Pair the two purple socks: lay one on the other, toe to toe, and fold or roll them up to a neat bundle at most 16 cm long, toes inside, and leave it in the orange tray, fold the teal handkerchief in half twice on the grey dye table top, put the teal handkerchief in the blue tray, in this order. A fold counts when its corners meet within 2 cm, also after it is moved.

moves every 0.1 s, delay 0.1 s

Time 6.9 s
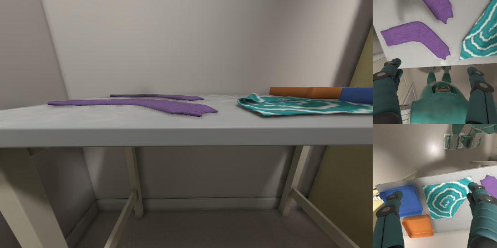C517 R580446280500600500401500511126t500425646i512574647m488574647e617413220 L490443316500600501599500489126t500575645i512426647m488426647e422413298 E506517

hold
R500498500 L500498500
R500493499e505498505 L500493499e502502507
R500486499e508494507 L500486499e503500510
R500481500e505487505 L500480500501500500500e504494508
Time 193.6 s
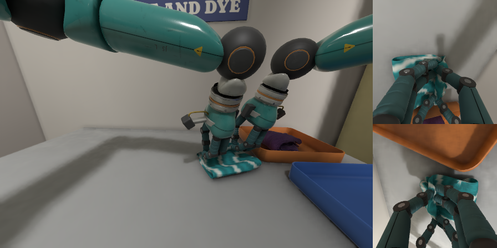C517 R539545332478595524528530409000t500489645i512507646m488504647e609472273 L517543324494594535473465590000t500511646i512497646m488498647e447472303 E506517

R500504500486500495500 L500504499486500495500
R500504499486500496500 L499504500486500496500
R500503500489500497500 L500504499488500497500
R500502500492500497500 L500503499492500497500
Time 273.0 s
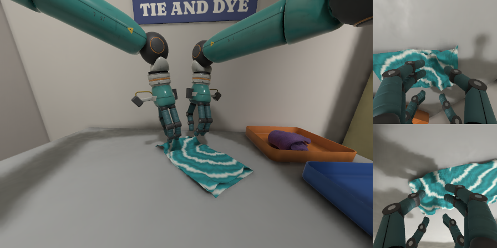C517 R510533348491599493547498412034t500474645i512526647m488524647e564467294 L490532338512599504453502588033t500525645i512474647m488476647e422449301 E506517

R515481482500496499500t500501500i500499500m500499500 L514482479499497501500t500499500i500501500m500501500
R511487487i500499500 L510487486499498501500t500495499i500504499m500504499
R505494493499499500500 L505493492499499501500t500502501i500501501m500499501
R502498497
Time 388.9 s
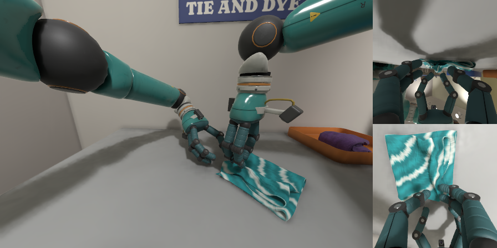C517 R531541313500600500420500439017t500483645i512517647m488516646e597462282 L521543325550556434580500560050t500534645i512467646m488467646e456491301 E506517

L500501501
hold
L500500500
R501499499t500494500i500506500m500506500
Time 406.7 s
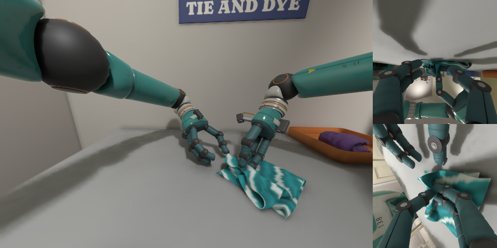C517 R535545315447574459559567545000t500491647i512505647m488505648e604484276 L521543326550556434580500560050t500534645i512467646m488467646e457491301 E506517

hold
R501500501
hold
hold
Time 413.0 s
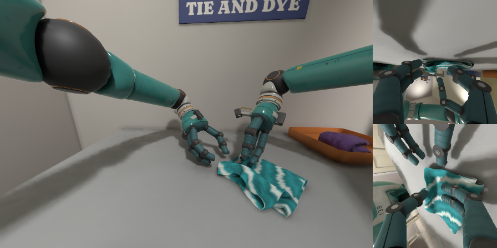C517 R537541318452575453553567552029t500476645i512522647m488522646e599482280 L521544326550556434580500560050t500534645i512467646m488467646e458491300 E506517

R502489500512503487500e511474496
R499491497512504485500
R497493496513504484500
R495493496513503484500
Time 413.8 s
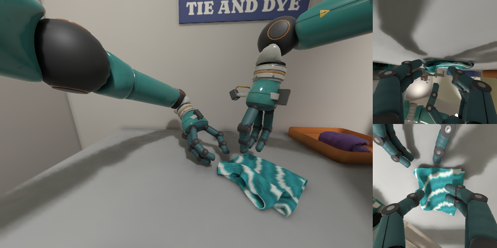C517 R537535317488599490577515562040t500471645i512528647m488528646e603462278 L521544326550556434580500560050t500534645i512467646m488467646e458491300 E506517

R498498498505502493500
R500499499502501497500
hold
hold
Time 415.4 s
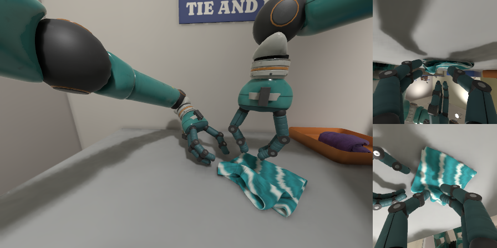C517 R536534311500600500582501443019t500482645i512519646m488517646e602458279 L521544325550556434580500560050t500534645i512467646m488467646e458491300 E506517

R498502496499544500500e498498501
R496502499500544500500e497499502
R496504500500543500500e496501503
R495503501500544501500e497500502
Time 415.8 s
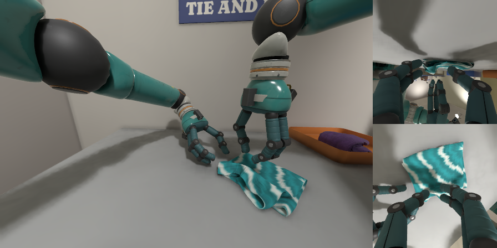C517 R535535310500600500529500404020t500481645i512518647m488518646e601457279 L521544326550556434580500560050t500534645i512467646m488467646e457491300 E506517

R496503500500544501500
R496503500499544500500
R496504500499543500500
R496504500500542500500
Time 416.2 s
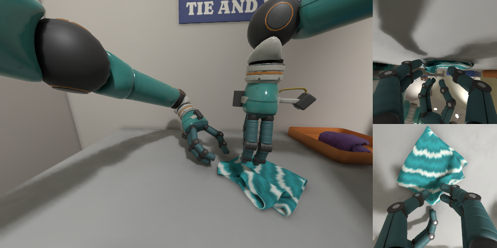C517 R533536310500600500465500406020t500481645i512518647m488518646e599457280 L521544326550556434580500560050t500534645i512467646m488467646e458491300 E506517

R496503500500539500500e497499502
R497502500500529501500e498498501
R498501500500519501500
R499500500500510500500
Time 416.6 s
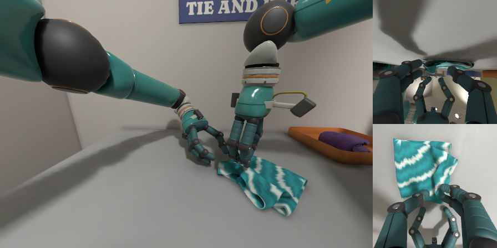C517 R532537310500600500424500435020t500481645i512518647m488518646e598457281 L521543326550556434580500560050t500534645i512467646m488467646e457491300 E506517

hold
hold
R500503501
R501506501
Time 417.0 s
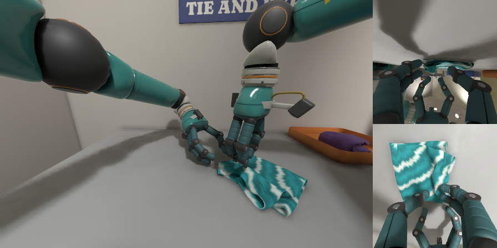C517 R532538310500600500420500440020t500481645i512518647m488518646e598457281 L521543326550556434580500560050t500534645i512467646m488467646e458491300 E506517

R502509501
R502512502
R501513501
R500511500
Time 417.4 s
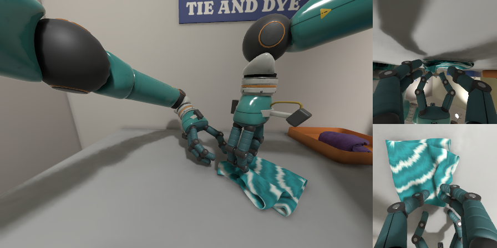C517 R532542311500600500420500439020t500481645i512518647m488518646e598459282 L521544326550556434580500560050t500534645i512467646m488467646e457491300 E506517

R500508500
R500505501t500504500i500495500m500496500
R499502500i500494500m500495500
Rt500504500
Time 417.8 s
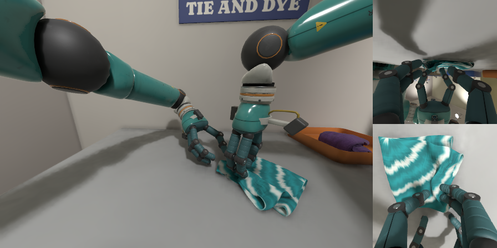C517 R532545311500600500420500439017t500483645i512516647m488516647e597462282 L521543326550556434580500560050t500534645i512467646m488467646e457491300 E506517

R499500499t500504500i500494499m500495500
Rt500504500i500494499m500495500
Rt500504500i500495500m500495500
Rt500504500i500495500m500495500
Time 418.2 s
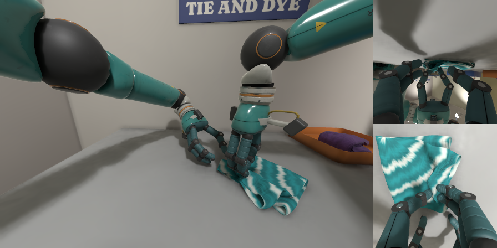C517 R532545311500600500420500439006t500487645i512510646m488510647e597462282 L521543326550556434580500560050t500534645i512467646m488467646e458491300 E506517

Rt500505500i500495500m500495500
Rt500505500i500495500m500495500
Rt500505500i500494500m500494500
Rt500506499i500493499m500493499
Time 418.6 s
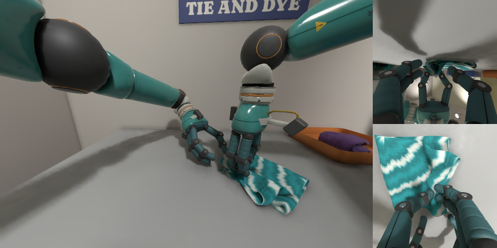C517 R532545311500600500420500439000t500491646i512506648m488506648e597462282 L521543326550556434580500560050t500534645i512467646m488467646e457491300 E506517

Rt500504498i500496498m500496498
Rt500509496i500493496m500492496
Rt500513494i500490495m500490495
Rt500514494i500489495m500489495
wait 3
R500499500
R500497500
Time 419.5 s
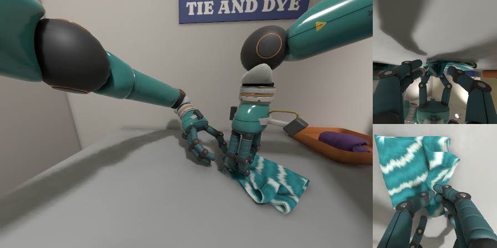C517 R532545311500600500420500439000t500491646i512505647m488505648e597462282 L521543326550556434580500560050t500534645i512467646m488467646e458491300 E506517

R501493501
R502491501
R502490501
R502491501
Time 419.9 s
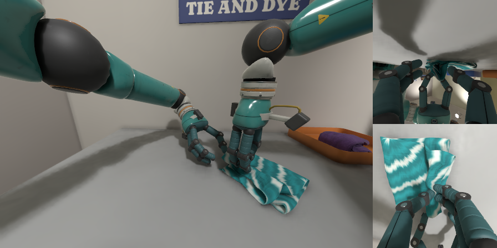C517 R532542311500600500420500439000t500492646i512505647m488505648e598460282 L521543326550556434580500560050t500534645i512467646m488467646e457491300 E506517

R501493502
R501495501
hold
R500499500
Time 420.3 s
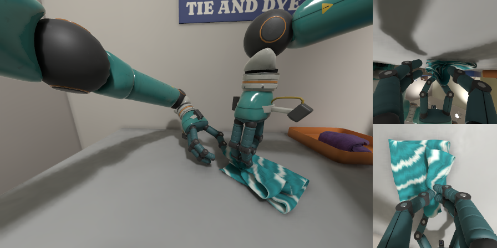C517 R533539311500600500420500439000t500492646i512505647m488505648e598459281 L521544326550556434580500560050t500534645i512467646m488467646e457491300 E506517

hold
hold
R500500501498500502500
R501500501496500505500
R502501501494500508500
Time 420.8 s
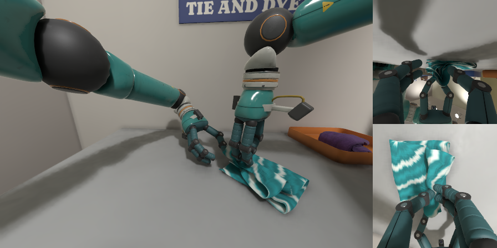C517 R533539311498600498421497439000t500492646i512505647m488505648e599459280 L521543326550556434580500560050t500534645i512467646m488467646e458491300 E506517

R502502501492499511500
R502502502490499513500
R503501502489500514500
R502501502489500514500
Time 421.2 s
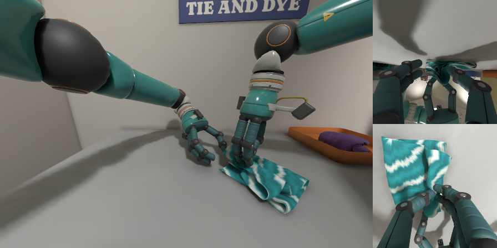C517 R533539312483598487423479440000t500492646i512505647m488505648e603463278 L521543326550556434580500560050t500534645i512467646m488467646e457491300 E506517

R502502502490500514500
R502504502490500514500
R502504502489500514500
R502505501489500514500
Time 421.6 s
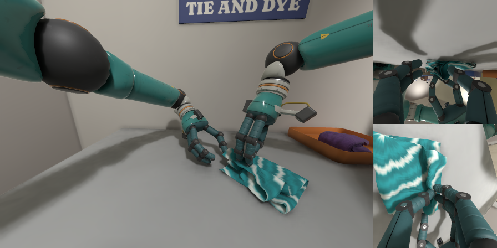C517 R534540312463589472430454446000t500492646i512505647m488505648e606470276 L521543326550556434580500560050t500534645i512467646m488467646e457491300 E506517

R501505501490500514500
R501505501490500514500
R502505502490500512500
R501504501493500509500
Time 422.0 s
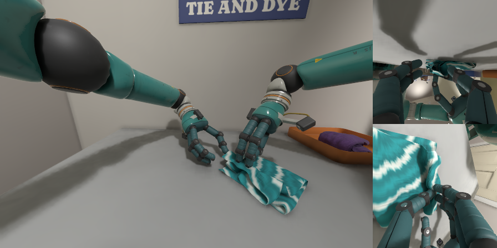C517 R534542312446573459442432455000t500492646i512505647m488505648e606479276 L521543326550556434580500560050t500534645i512467646m488467646e457491300 E506517

R500502501496500506500
R500502500498500503500
hold
hold
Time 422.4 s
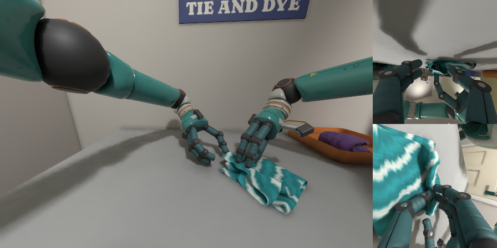C517 R534543313439564454449423460000t500492646i512505647m488505648e604484276 L521543326550556434580500560050t500534645i512467646m488467646e457491300 E506517

hold
R500501499499500500500
hold
R500503498498500501500
R501504498
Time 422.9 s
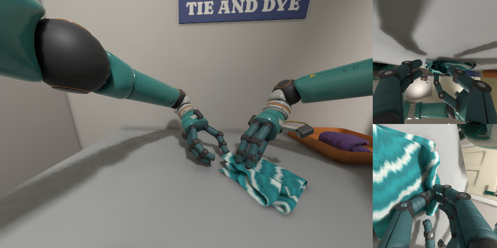C517 R534543312439563453450423461000t500492646i512505647m488505648e604484276 L521543326550556434580500560050t500534645i512467646m488467646e457491300 E506517

R503503500499500501500
R504501502
R505501503
R505501503
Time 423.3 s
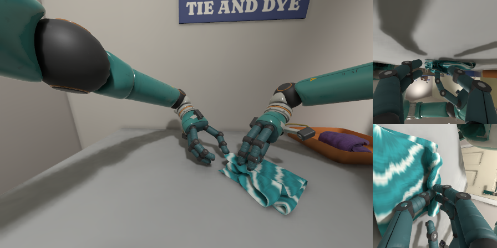C517 R535544313438562452451422463000t500492646i512505647m488505648e603486276 L521544326550556434580500560050t500534645i512467646m488467646e457491300 E506517

R504500502
R502500501
R501500501
hold
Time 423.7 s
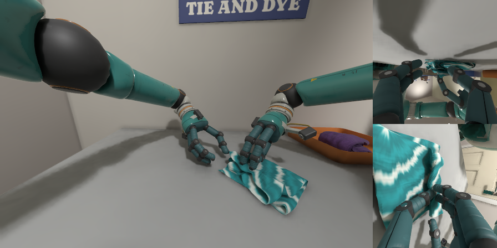C517 R537544313438562452451421463000t500492646i512505647m488505648e603486276 L521543326550556434580500560050t500534645i512467646m488467646e457491300 E506517

hold
L501499499501499500500
L503496498503498498500
L505493497505496496500
L508491495507494495500
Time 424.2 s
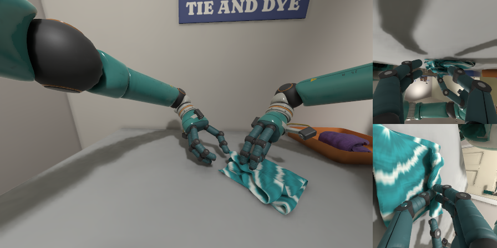C517 R537544313438562452451422463000t500492646i512505647m488505648e603486276 L522543325552557436579498561050t500534645i512467646m488467646e452491302 E506517

L509492493506495496500
L509494493504496497500
L510498494502498498500
L509500494
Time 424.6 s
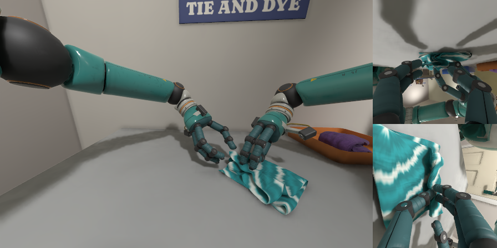C517 R537544313438562452451422463000t500492646i512505647m488505648e603486276 L526540323559558445574488566050t500534645i512467646m488467646e439489303 E506517

L509501494
L508502495
L506502496
L504501497
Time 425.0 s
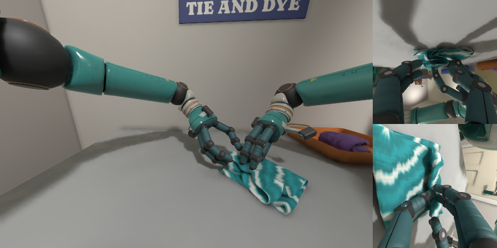C517 R537544313438562452451422463000t500492646i512505647m488505648e603486276 L529540320560558445574487567050t500534645i512467646m488467646e440490303 E506517

hold
hold
hold
L500500501
R501500500 L501500502501500499500
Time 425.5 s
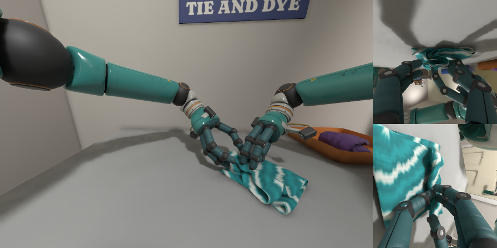C517 R537544313438562452451422463000t500492646i512505647m488505648e603486276 L530540320560558445574487567050t500534645i512467646m488467646e440490303 E506517

L503501503
R502499501499501501500 L503502504
R503499502 L504502505
R503500502 L505502505
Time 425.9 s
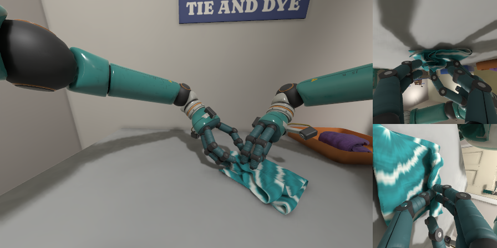C517 R538544314437561452451421464000t500492646i512505647m488505648e603486276 L532541321561558446573486566050t500534645i512467646m488467646e443491303 E506517

R503500503 L505502504
R504500503 L504503504
R504499503 L504504503
R503499503 L503505502
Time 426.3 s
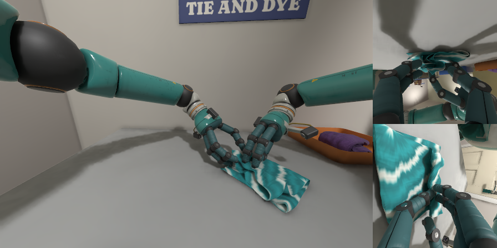C517 R539544315437561452451421464000t500492646i512505647m488505648e603486276 L533542323560558445573486566050t500534645i512467646m488467646e446491302 E506517

R502500502 L502504501
R502500501 L501503501
hold
hold
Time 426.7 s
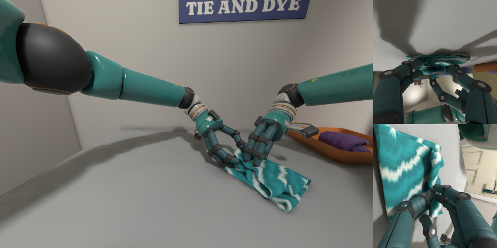C517 R540544316437561452451421464000t500492646i512505647m488505648e603486277 L534543323560558446573486566050t500534645i512467646m488467646e449492302 E506517

hold
L500498500
L499497500
L499494501
L500493501
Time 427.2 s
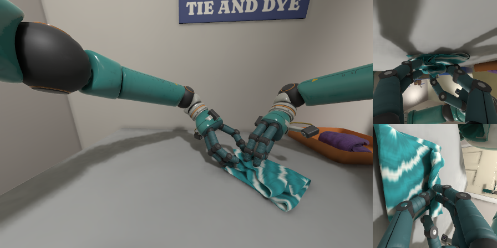C517 R540544316437561452451421464000t500492646i512505647m488505648e603486277 L534542323560558446573486566050t500534645i512467646m488467646e448492302 E506517

L501493501
L501495502
L502498503
L503501502
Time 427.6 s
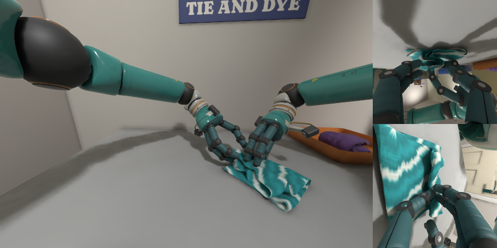C517 R540544316437561452451421464000t500492646i512505647m488505648e603486277 L534540324560558446573486566050t500534645i512467646m488467646e449490302 E506517

L503502502
L503502503
hold
L501501501
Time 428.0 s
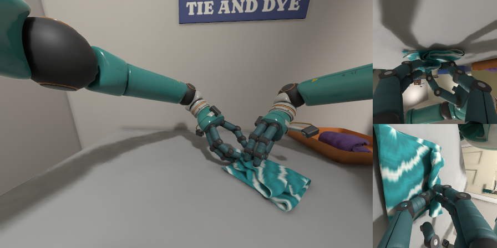C517 R540544316437561452451421464000t500492646i512505647m488505648e603486277 L536540325560558445573486566050t500534645i512467646m488467646e452490302 E506517

hold
hold
hold
L501500501
R500501499 L501501501
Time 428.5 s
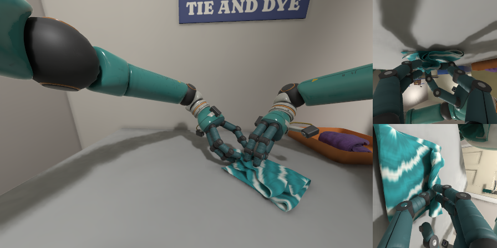C517 R540544316437561452451421464000t500492646i512505647m488505648e603486277 L536541326560558446573486566050t500534645i512467646m488467646e453490302 E506517

R501501499501499500500 L502502501
R502500499 L502503501500499501500
R501500499 L502503501
R501500499 L501503501
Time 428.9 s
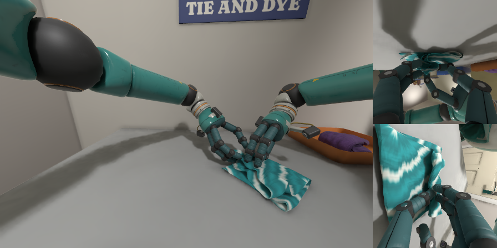C517 R541544315437561452451421462000t500492646i512505647m488505648e603486276 L537542326560559446573486567050t500534645i512467646m488467646e454491301 E506517

L500503500
L500502500
hold
hold
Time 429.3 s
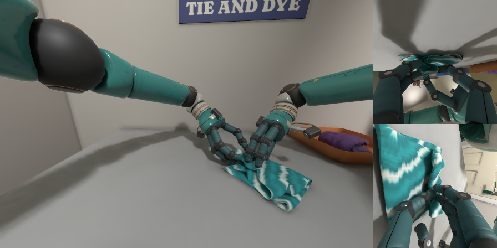C517 R541544315437561452451421463000t500492646i512505647m488505648e603486276 L537543326560559446573486567050t500534645i512467646m488467646e455491301 E506517

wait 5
L500500499
L500501499
L500503499500501499500
L500503499
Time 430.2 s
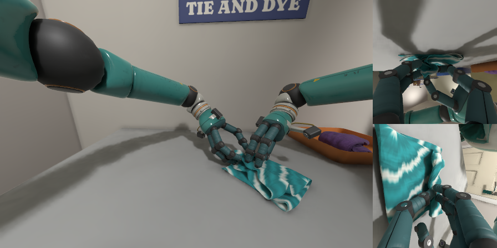C517 R541544315437561452451421463000t500492646i512505647m488505648e603486276 L537543326560559446573486567050t500534645i512467646m488467646e455491301 E506517

L500503499
L499503499
hold
hold
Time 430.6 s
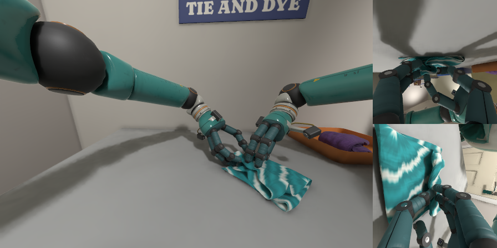C517 R541544315437561452451421463000t500492646i512505647m488505648e603486276 L537544325560558445574486566050t500534645i512467646m488467646e455492301 E506517

L500501500
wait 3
R499499499t500511495i500491496m500491496
R499498499t500503497i500499498m500498498 Li500498500
R499498499t500495499i500507499m500507499 Li500498501
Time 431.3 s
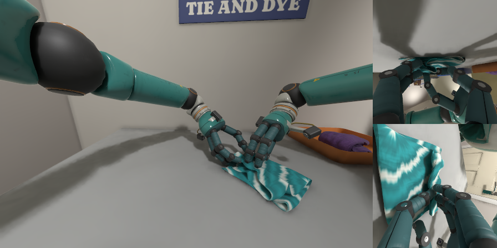C517 R541544315437561452451421463000t500492646i512505647m488506648e604486276 L537544325560558445573486566049t500534645i512468646m488467646e455492301 E506517

R499498499t500492499i500510499m500509499
R499497499t500492500i500510500m500510499
R499497500500500499500t500495500i500506500m500505500
R502497502t500499500
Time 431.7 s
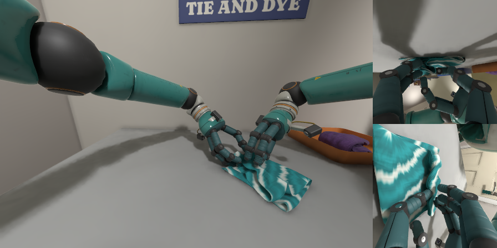C517 R540543314437562452451421462013t500484645i512514646m488514646e604485276 L537544325560558445573486566050t500534645i512468647m488467646e455492301 E506517

R506497504501500498500 Li500497500
R511495506504500495500
R513494507506501492500t500502500i500498500m500498500
R513494508508501490500i500499500
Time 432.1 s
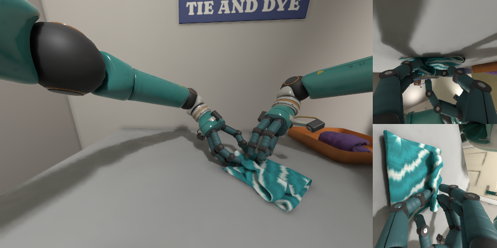C517 R544541316441567455447426460014t500484645i512515646m488515646e605483276 L537544325560558445573486566050t500534645i512467646m488467646e455492301 E506517

R511497507509500488500i500498500
R508498505510500487500t500502500m500498500 Li500497501
R505500503510500486500t500500501m500499500e505479498
R503501501510500486500t500503499i500499499m500498499
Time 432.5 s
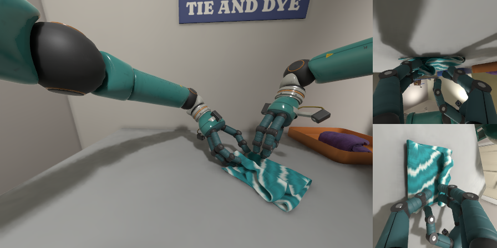C517 R548540319454582466434443451010t500486645i512514646m488513646e608476275 L537544325560558445574486566050t500534645i512467647m488467646e455492301 E506517

R502502501511500486500t500499500i500500501m500501500
R501503500511500486500t500499500m500501500
R501503500510500486500i500500501
R501504500510500486500
